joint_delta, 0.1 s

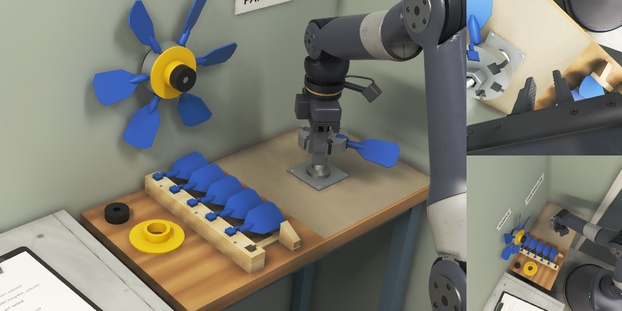R joints 29 35 79 -1 66 107, 479 -237 112, 0 -1 -100, -70 71 -1, 30. Torso joints 507. Base. Camera -160 814 831, 53 -67 -52, -76 -64 5

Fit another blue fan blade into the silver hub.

R444484545506476444500 B500500500
